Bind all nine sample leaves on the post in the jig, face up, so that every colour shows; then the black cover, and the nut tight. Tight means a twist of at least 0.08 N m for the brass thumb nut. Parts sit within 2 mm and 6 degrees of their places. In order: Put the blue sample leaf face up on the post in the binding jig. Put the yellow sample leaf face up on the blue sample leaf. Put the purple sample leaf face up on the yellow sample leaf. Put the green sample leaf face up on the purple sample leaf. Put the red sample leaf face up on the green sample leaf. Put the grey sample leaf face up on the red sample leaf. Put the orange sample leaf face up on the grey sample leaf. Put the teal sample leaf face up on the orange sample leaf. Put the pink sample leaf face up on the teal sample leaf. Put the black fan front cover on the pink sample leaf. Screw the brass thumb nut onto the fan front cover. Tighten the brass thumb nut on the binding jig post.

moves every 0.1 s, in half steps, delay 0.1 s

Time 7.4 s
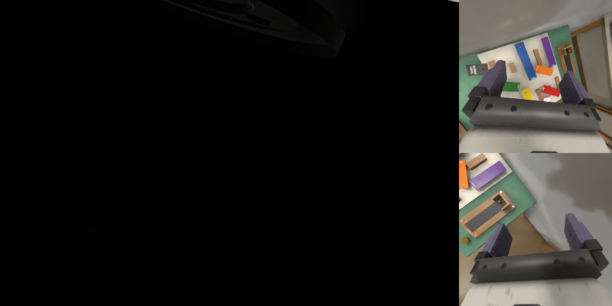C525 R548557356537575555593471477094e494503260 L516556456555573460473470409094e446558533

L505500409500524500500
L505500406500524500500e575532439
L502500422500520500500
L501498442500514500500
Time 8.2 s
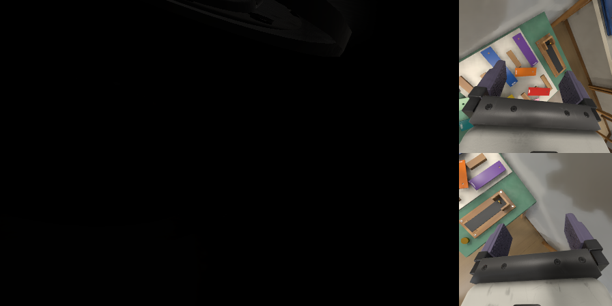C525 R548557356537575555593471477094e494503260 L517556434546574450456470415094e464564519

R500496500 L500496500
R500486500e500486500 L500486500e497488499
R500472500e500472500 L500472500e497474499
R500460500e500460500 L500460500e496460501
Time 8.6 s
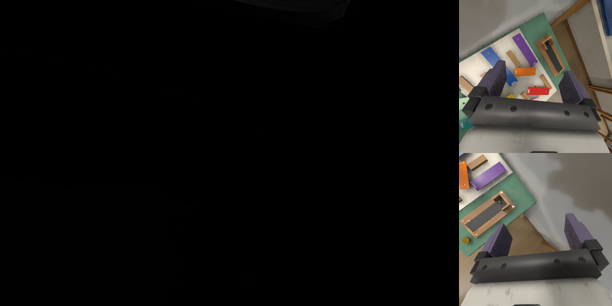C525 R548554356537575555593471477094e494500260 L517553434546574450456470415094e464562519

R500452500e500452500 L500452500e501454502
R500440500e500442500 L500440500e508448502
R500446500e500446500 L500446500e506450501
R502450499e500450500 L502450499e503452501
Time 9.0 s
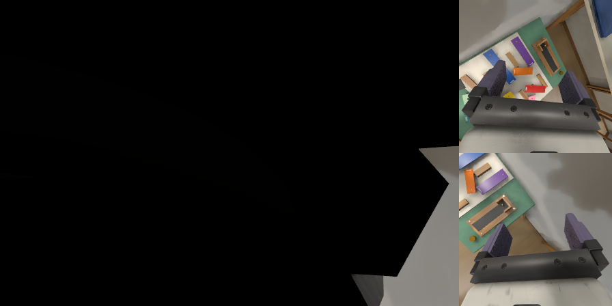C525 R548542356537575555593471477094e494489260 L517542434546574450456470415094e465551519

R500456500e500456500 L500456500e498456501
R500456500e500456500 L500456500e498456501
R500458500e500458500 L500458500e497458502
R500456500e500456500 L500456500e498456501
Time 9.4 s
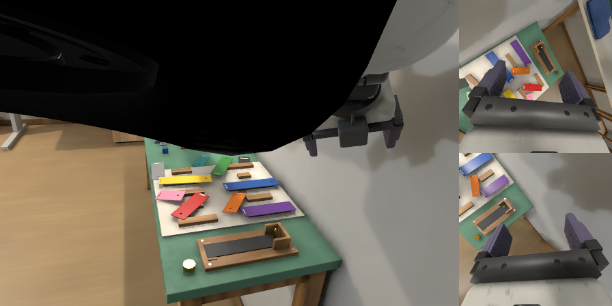C525 R548533356537575555593471477094e494480260 L517533434546574450456470415094e465542519

R500454500e500454500 L500454500e498456501
R500454500e500454500 L500454500e498454501
R500454500e500454500 L500454500e498454501
R500458500e500458500 L500458500e496456501
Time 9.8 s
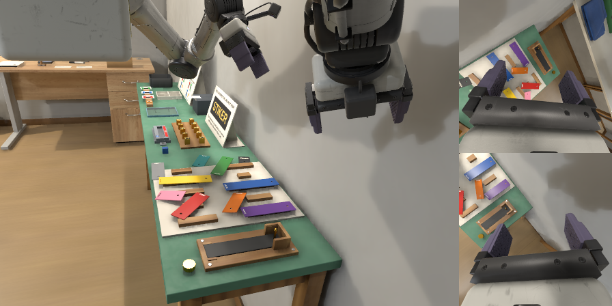C525 R548524356537575555593471477094e494470260 L517523434546574450456470415094e465532519

R500468500e500466500 L500468500e489462502
R500480500 L500482500e491476501
hold
hold
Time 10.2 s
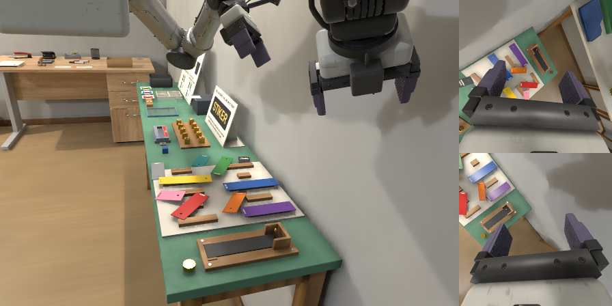C525 R548519356537575555593471477094e494466260 L517519434546574450456470415094e464527519

hold
hold
hold
B500502500
L500498500 B500509500
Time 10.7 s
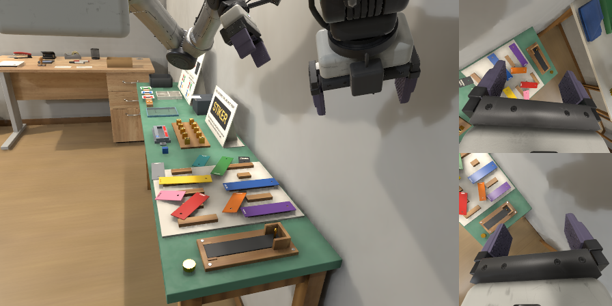C525 R548519356537575555593471477094e494466260 L517519434546574450456470415094e464527519

B500521500
B500534500
B500545500
B500554500
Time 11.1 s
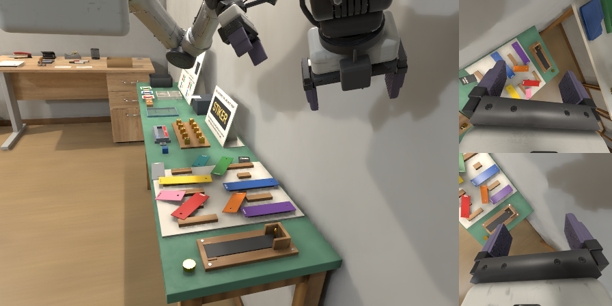C525 R545519365537575555593471477094e490465272 L514519443546574450456470415094e460527531

B500561500
B500565500
B500568500
B500569499
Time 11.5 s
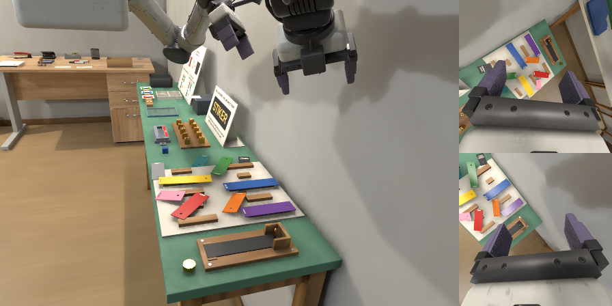C525 R537519389537575555593471477094e482465297 L507519467546574450456470415094e452527556

B500568499
B500564500
B500559500
B500550500
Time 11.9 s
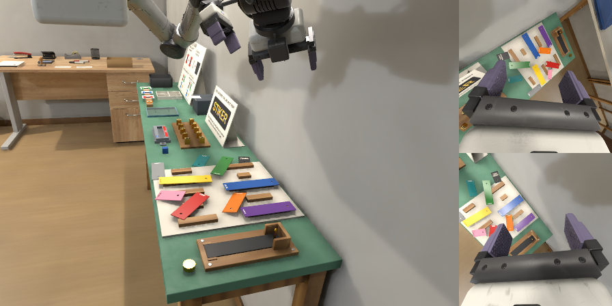C525 R528519419537575555593471477094e474465323 L498519497546574450456470415094e445527582

B500541500
B500530500
B500518500
hold
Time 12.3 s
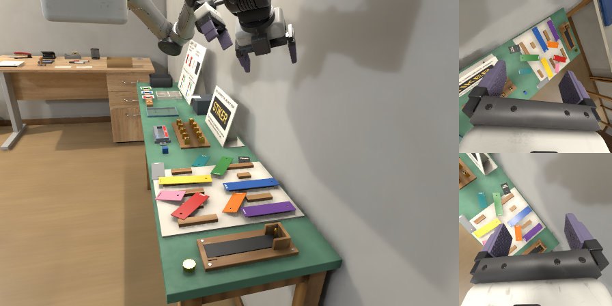C525 R524519431537575555593471477094e470466335 L494518509546574450456470415094e441527595

hold
hold
hold
hold
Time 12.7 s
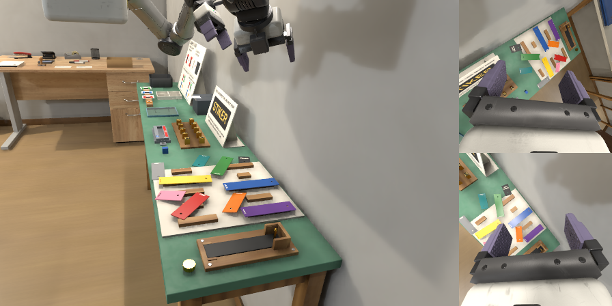C525 R524519431537575555593471477094e470465335 L494519509546574450456470415094e441527594

hold
hold
hold
R498500504503498501500
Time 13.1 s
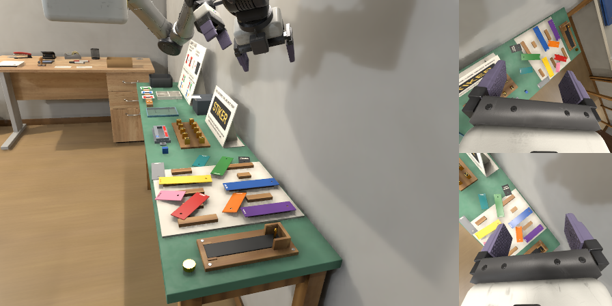C525 R524519431537575555593471477094e470465335 L494519509546574450456470415094e441527594

R492502513507496503500
R485502521513494506500
R479502533523490509500
R474500541531488511500
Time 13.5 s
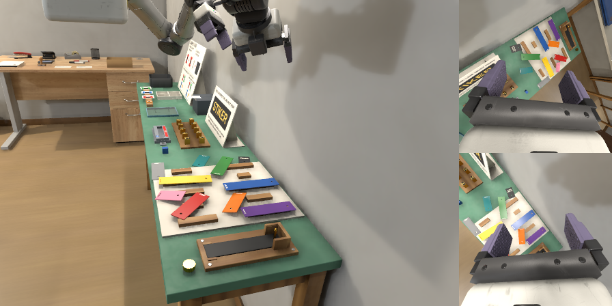C525 R522519434533572561594475478094e470468335 L494519510546574450456470415094e441527594

R472496549538490511500
R475488552544492509500
R478480555550496508500e501534502
R488474551555502507500e503536505
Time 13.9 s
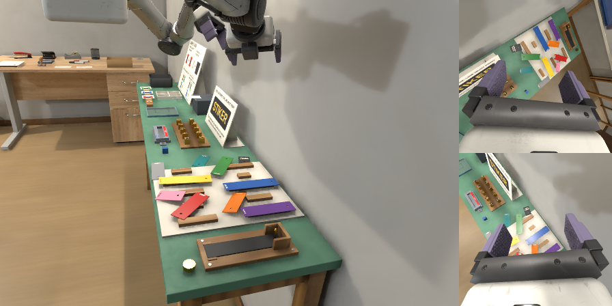C525 R517518445524554581597488480094e470475336 L494519510546574450456470415094e441527594

R499472546558510508500e504544507
R512476537556520509500e504550509
R526482526550532508500e503556512
R539496513544542509500
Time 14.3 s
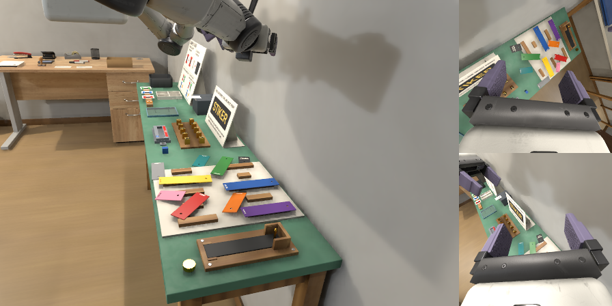C525 R517513453531520593595504468094e471485338 L494519509546574450456470415094e441527594

R546514501535548513500
R548536490523554516500
R547560481507556522500e506554520
R535584477494554528500
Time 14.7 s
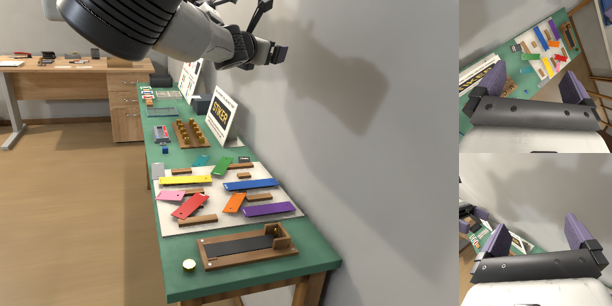C525 R527517453561506579577522439094e473497342 L494518509546574450456470415094e441527594

R519600474483550533500
R501610473475544535500
R485614474467536538500
R469612478461528540500
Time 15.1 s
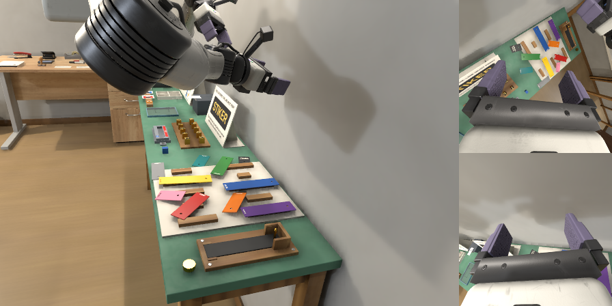C525 R530538448579531552546526415094e474506347 L494518509546574450456470415094e441527594

R459604481460518541500
R451592484462512537500
R450576485465506535500
R451562487469502530500
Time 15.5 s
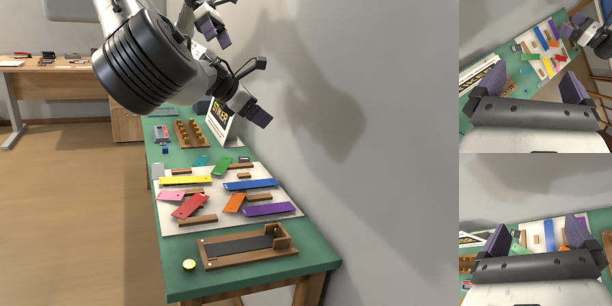C525 R521559444572563530530511405094e476513351 L494518509546574450456470415094e441527594

R459546489476500525500
R470532491483498518500
R482518495490498511500
hold
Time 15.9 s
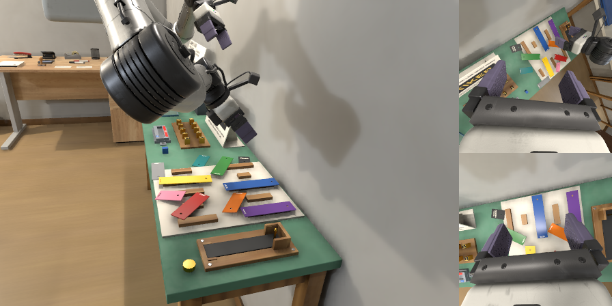C525 R513568441560578519530500404094e476515353 L494518509546574450456470415094e441527594

R498500501498500501500
hold
R500500500
hold
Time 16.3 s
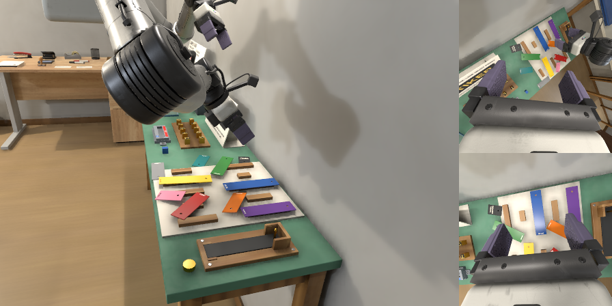C525 R513568441559578518530500404094e476515354 L494519509546574450456470415094e441527594

hold
hold
R502500499
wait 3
E495525
E478524
E450521
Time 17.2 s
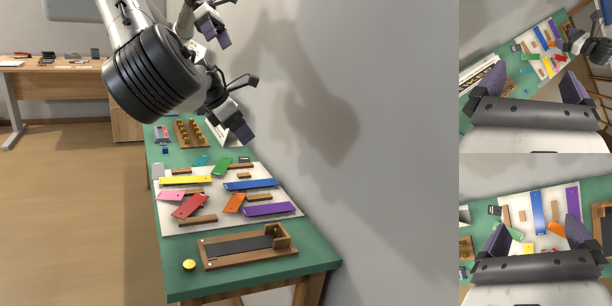C525 R513568441559578518530500404094e476515353 L494519509546574450456470415094e441527594

E418517
E387513
E362509
E344504
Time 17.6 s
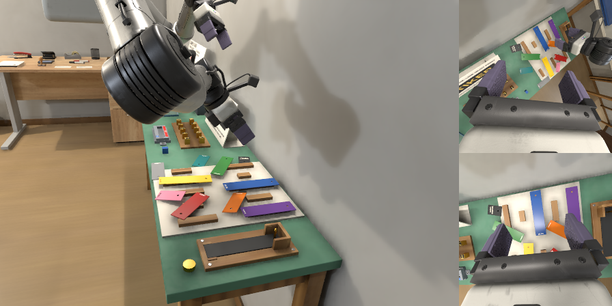C525 R513568441559578518530500404094e476515353 L494518509546574450456470415094e441527594

E334499
E335495
E344492
E362489
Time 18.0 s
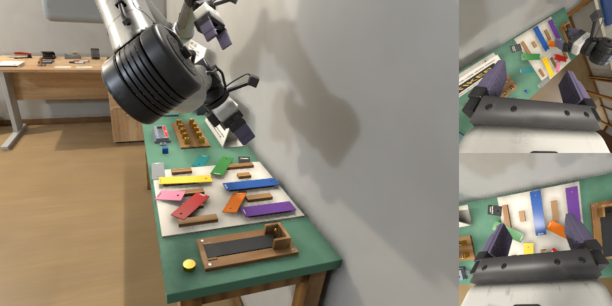C525 R513568441559578518530500404094e476515353 L494519509546574450456470415094e441527594

E388490
E421493
E455496
hold
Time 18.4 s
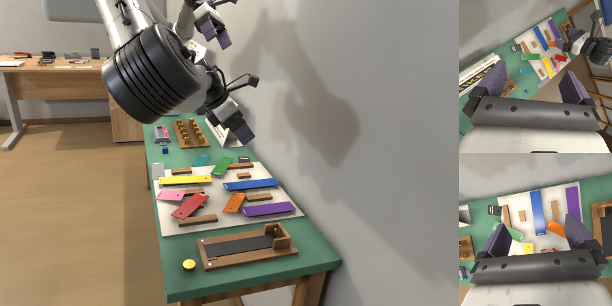C525 R513568441559578518530500404094e476515353 L494519509546574450456470415094e441527594

hold
hold
hold
hold
hold
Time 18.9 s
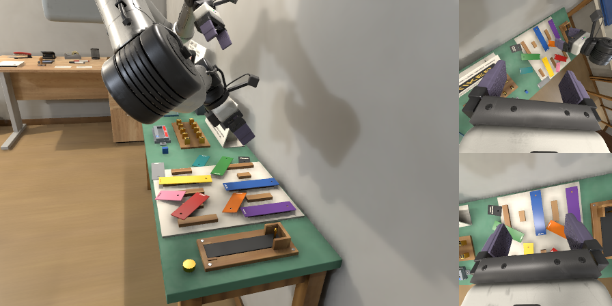C525 R513568441559578518530500404094e476515353 L494518509546574450456470415094e441527594

R509516504500500500460
R521534508500500500460
R534558514500500500460
R543574516500500500464
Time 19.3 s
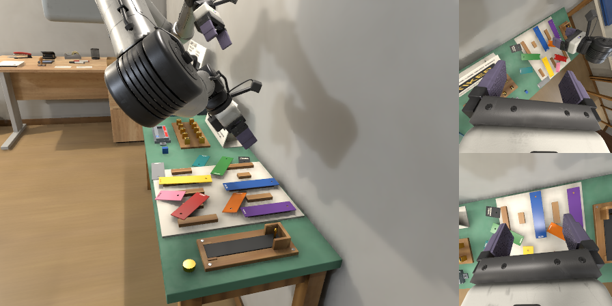C525 R518577443559578518529500404074e477518356 L494519509546574450456470415094e441527594

R545582517
R544580515
R533564513
R521544508
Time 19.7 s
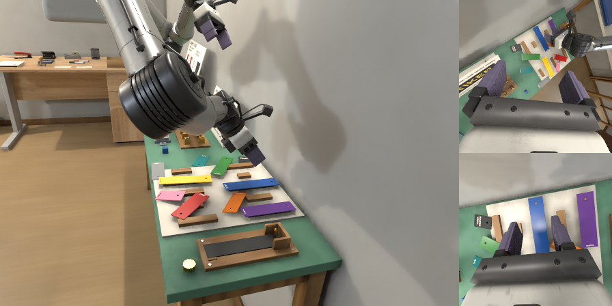C525 R526590446559578518529500404052e478526364 L494518510546574450456470415094e441527594

R509522504
R504508500
hold
hold
R500518500
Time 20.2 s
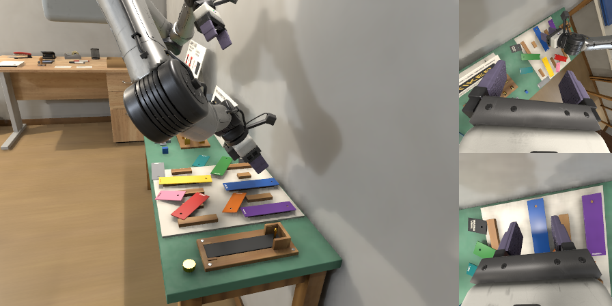C525 R527593446559578518529500404052e478527365 L494518509546574450456470415094e441527594

R499540498
R498554497
R498552497
R499542498
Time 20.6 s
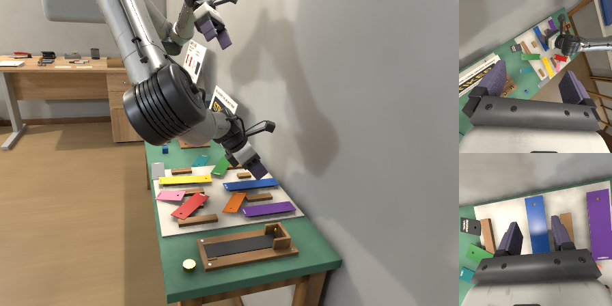C525 R527601446559578518529500404052e477531368 L494519510546574450456470415094e441527594

R500530500
R500516500
hold
hold
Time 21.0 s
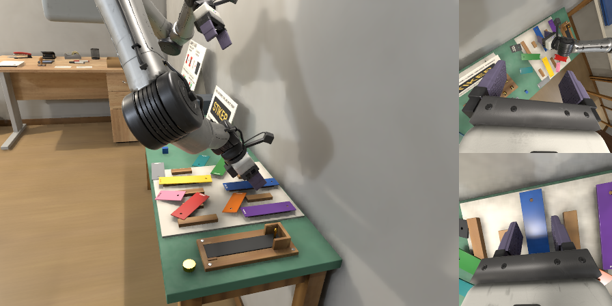C525 R527607446559578518529500404052e476532369 L494518509546574450456470415094e441527594

R499500498500500500480
R500502500
R500502500
hold
hold
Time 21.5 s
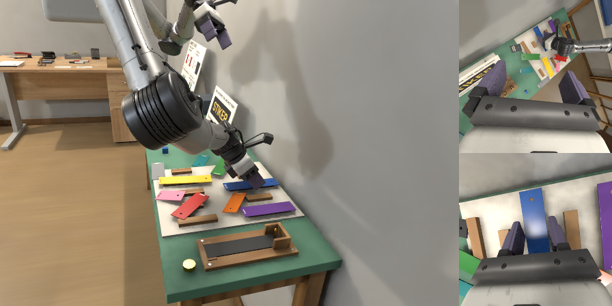C525 R527607446560578518530500404040e476533369 L494518510546574450456470415094e441527594

hold
hold
hold
R499480494500500500490
R499462482
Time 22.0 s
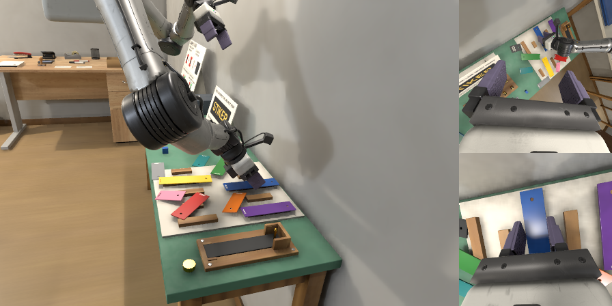C525 R527606446559578518529500404039e476532369 L494519510546574450456470415094e441527594

R498456450
R494464417
R490476394
R489484390
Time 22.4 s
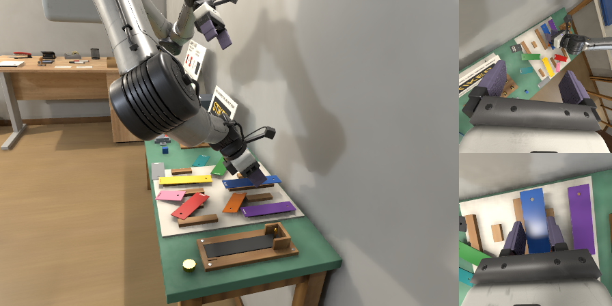C525 R526598431560578518529500404039e474521356 L494518509546574450456470415094e441527595

R489490390499500503500
R489492390
R490498387
R488502388
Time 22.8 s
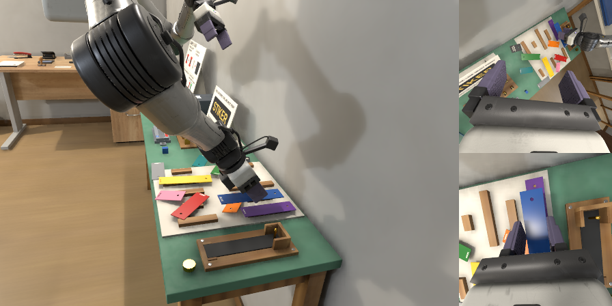C525 R523597408559579518529500404039e470506344 L494518509546574450456470415094e441527595

R489504390
R491506396
R492506416
R494504443
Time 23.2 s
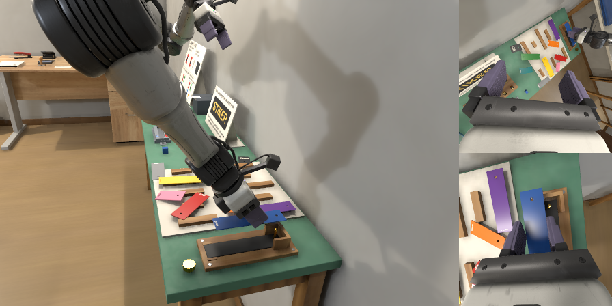C525 R521598385559579518530500404039e466496339 L494519509546574450456470415094e441527595

R497502472498500501500
hold
hold
hold
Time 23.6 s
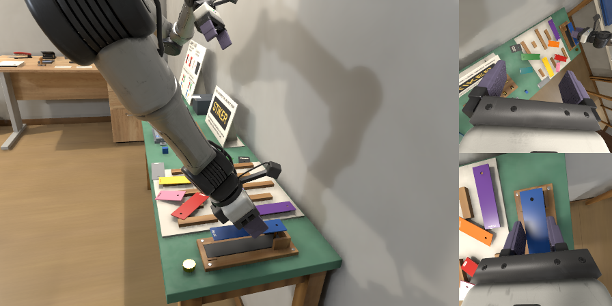C525 R521598383558579517530499404039e465494338 L494519510546574450456470415094e441527594

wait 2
R500504500501500502500
R498510501
R498512501
R497512499
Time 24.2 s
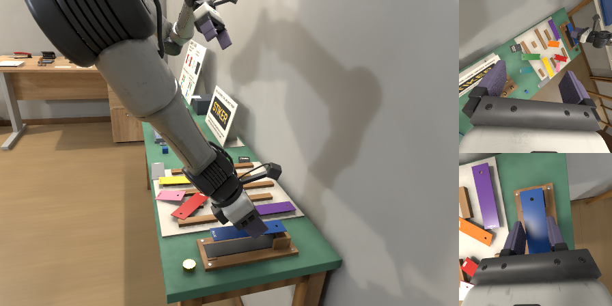C525 R521599383558580518530500404039e465495338 L494518509546574450456470415094e441527594

R498508497
R498506497
R497504499
R498504504
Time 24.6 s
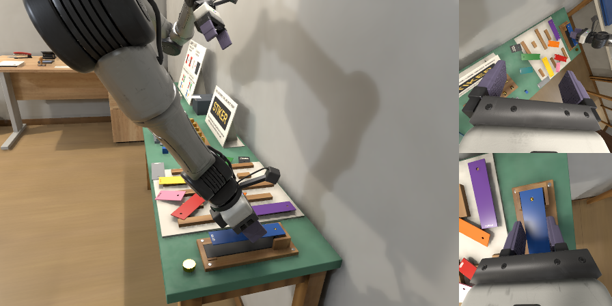C525 R521601383558580518530500404039e465496339 L494518509546574450456470415094e441527594

R501502502
R504502500
R501502497
R496502500
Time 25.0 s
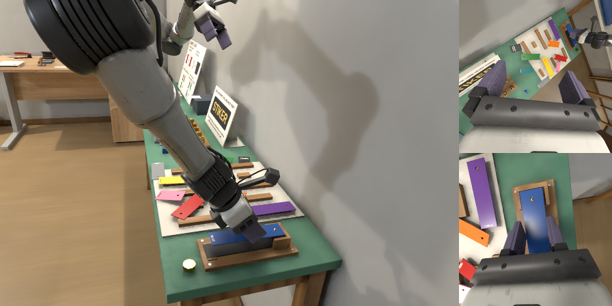C525 R521601383558580518530500404039e465497339 L494518509546574450456470415094e441527594

R497502502
R502504503
R503510501
R500518500
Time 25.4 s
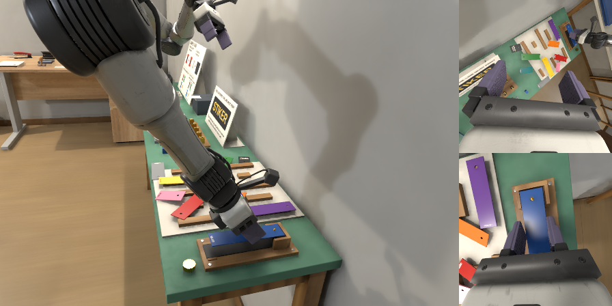C525 R521602383558580518529500404039e465498339 L494519509546574450456470415094e441527594

R499522498
R500522500
R500516500499500503500
R500510500499500505514
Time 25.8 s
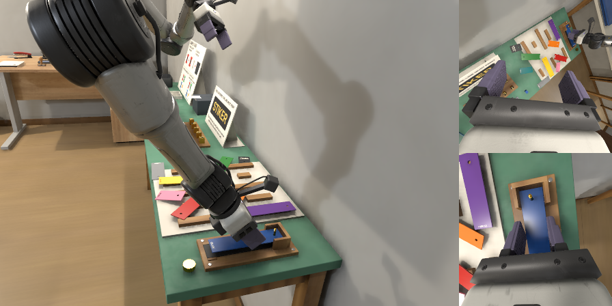C525 R521606383558580518529500404039e464502340 L494519509546574450456470415094e441527594

R500504500498500504513
hold
R500500500500500500500
hold
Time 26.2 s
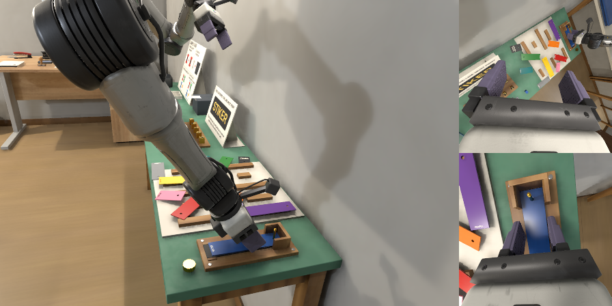C525 R520607383556581517529500404052e465502341 L494519509546574450456470415094e441527594

hold
hold
hold
R498478504
R493456511
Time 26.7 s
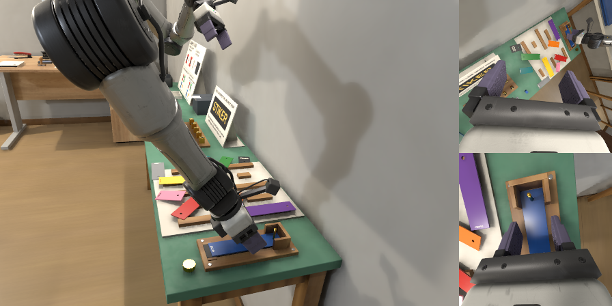C525 R521607383556581517529500404052e465500340 L494519509546574450456470415094e441527594

R477448535500502500500
R458454565
R442468589501504502500
R439476596
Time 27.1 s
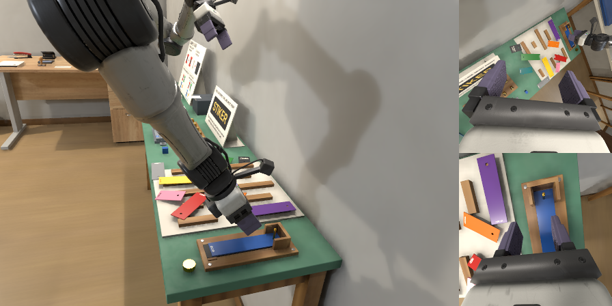C525 R514597393556581516528500404052e466496339 L494519509546574450456470415094e441527594

R438484598500504500500
R435486598500504500500
R434490600500506500500
R436494599500506500500
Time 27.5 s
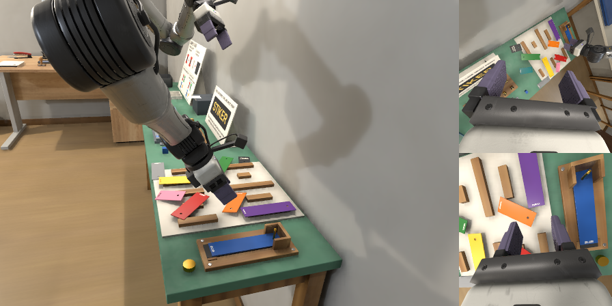C525 R501593413556582515525500403052e464508343 L494519509546574450456470415094e441527594

R436498599
R435500598501504502500
R437502597501504502500
R442504593500504500500
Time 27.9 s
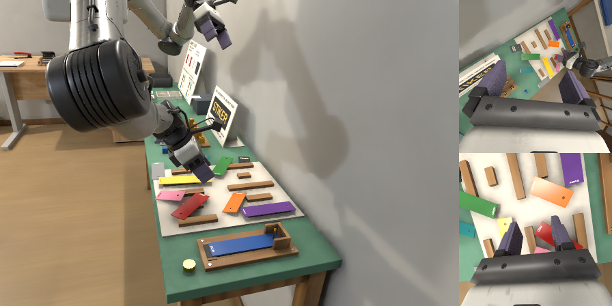C525 R486593435556582512522500402052e459526353 L494519509546574450456470415094e441527594

R452504576500504500500
R465502551
R482502525
hold
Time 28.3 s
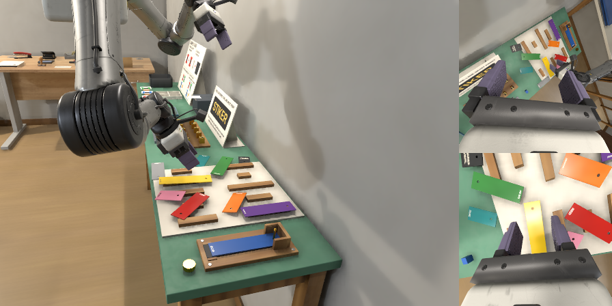C525 R479593447556582511520500402052e454536362 L494518510546574450456470415094e441527594

R500500500
hold
R500502500
R500520500
